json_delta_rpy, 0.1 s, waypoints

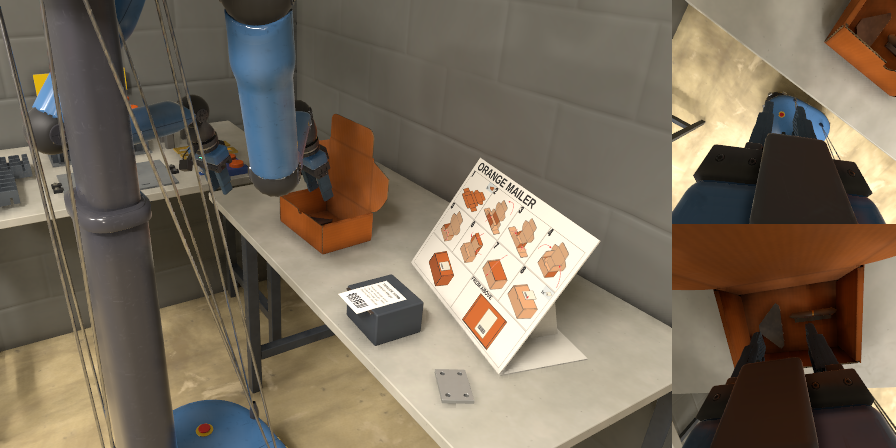R 453 116 118, 33 -1 -95, -5 -100 -1, 59. L 236 249 136, 31 9 -95, 30 -95 0, 30. Base. Camera -408 -1016 725, 56 70 -44, 78 -62 3

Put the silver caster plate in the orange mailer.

{"right": {"position": {"x": -3.5, "y": -115.5, "z": 10.8}, "rotation": {"roll": -0.4, "pitch": 0.4, "yaw": 4.3}}, "left": {"position": {"x": 0.9, "y": -0.1, "z": -0.1}, "rotation": {"roll": -0.5, "pitch": 0.4, "yaw": 0.7}}, "base": {"forward": 0.2, "left": -0.2, "turn_left": 0.0}}
